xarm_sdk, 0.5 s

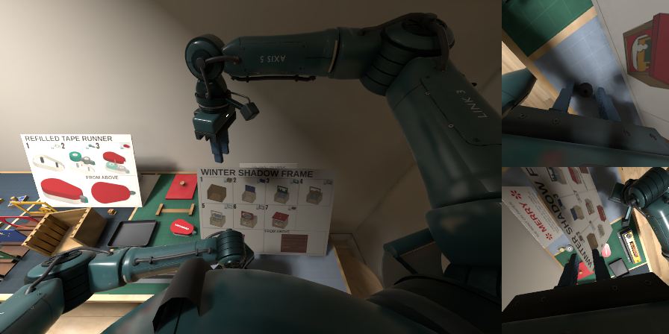R 452 -51 341, 0 0 -100, -83 56 0, 26. L 264 -25 12, 0 0 -100, 47 -88 0, 42. Base. Head -17 43. Camera 109 -24 608, 70 -21 -68, -29 -96 0
right.set_servo_cartesian([452.0, -51.0, 341.4, 179.9, 0.2, -124.1])
right.set_gripper_position(201)
left.set_servo_cartesian([264.0, -24.6, 12.3, -179.9, 0.2, 28.2])
left.set_gripper_position(327)
base.move(0.0, 0.0, 0.0)
head.move(-16.9, 43.0)

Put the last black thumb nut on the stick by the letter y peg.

left.set_servo_cartesian([264.1, -24.6, 12.5, -179.9, 0.2, 28.3])
left.set_gripper_position(120)
